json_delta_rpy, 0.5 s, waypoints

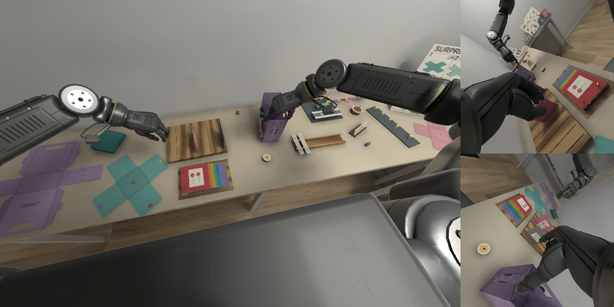R 462 -256 997, 21 0 -98, 2 100 0, 61, tips 12 -10 103, 13 89 104, 5 36 63, -9 34 56, -18 33 50. L 455 154 1004, 10 -14 -99, 17 98 -12, 12, tips 13 -27 105, 19 -52 106, 5 -52 105, -9 -34 56, -18 -33 50. Base. Head -12 60. Camera 118 -13 1419, 49 -10 -87, -20 -98 0

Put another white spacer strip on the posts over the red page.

{"right": {"position": {"x": 0.3, "y": -2.2, "z": -0.8}, "rotation": {"roll": 0.1, "pitch": 0.0, "yaw": 0.0}, "grip": 0.74, "thumb": {"thumb_x": 0.4, "thumb_y": 0.2, "thumb_z": 0.8}, "index": {"index_x": 0.3, "index_y": -0.6, "index_z": 0.2}, "middle": {"middle_x": 0.1, "middle_y": -0.4, "middle_z": 0.3}, "ring": {"ring_x": -0.1, "ring_y": 0.1, "ring_z": 0.5}, "little": {"little_x": 0.2, "little_y": 0.0, "little_z": 0.0}}, "left": {"position": {"x": 0.3, "y": -2.2, "z": 0.1}, "rotation": {"roll": -0.1, "pitch": -0.5, "yaw": -0.3}, "thumb": {"thumb_x": -0.1, "thumb_y": 0.5, "thumb_z": 0.0}, "index": {"index_x": 0.0, "index_y": -0.1, "index_z": 0.0}, "middle": {"middle_x": 0.0, "middle_y": 0.6, "middle_z": 0.8}, "ring": {"ring_x": 0.0, "ring_y": -0.1, "ring_z": -0.6}, "little": {"little_x": 0.1, "little_y": -0.9, "little_z": -0.3}}, "base": {"forward": 3.1, "left": -128.0, "turn_left": 0.0}, "head": {"pan": -0.1, "tilt": 0.0}}
